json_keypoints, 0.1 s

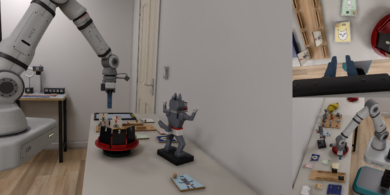R 363 345 163, 0 0 -100, 26 -97 0, 22. Camera 579 -691 351, -3 99 -13, 100 3 5
{"arm": {"points": [362.7, 345.7, 282.9, 357.8, 365.7, 162.8, 368.7, 325.0, 163.0]}}

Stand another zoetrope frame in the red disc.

{"arm": {"points": [336.0, 405.0, 279.7, 330.6, 425.9, 159.8, 341.8, 385.3, 159.6]}}
